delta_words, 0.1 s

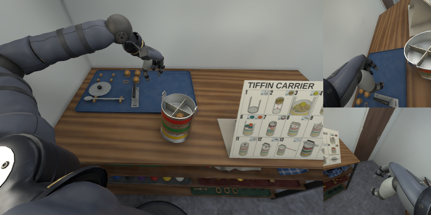R 556 220 -214, 18 94 30, 85 -30 43, 26, tips 15 26 124, 24 67 125, 6 67 125, -10 40 66, -21 39 59. L -32 342 476, -5 100 6, -81 0 -58, 24, tips 15 -20 125, 15 -74 126, 6 -44 74, -10 -40 66, -21 -39 60. Head 30 49. Camera 543, 0 75 66, 100 0 0

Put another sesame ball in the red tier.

R right 0 tipaway 0t500500500i500499500m500500501r500500500l500500500 L left 25 down 19 away 44 tipaway 2 ccw 5 tipleft 1 close 1t500500500i500500500m500500500r500500499l501500499
